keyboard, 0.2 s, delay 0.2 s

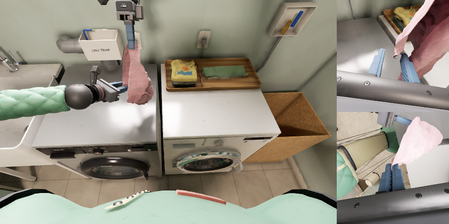R -123 327 489, 0 88 -48, 1 48 88, 2. L -200 532 491, 51 50 70, 81 0 -59, 33. Base. Head 0 56. Camera 723, 0 83 55, 100 0 0

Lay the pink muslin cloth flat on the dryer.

R> x2 L> d2 f1 s1 x21
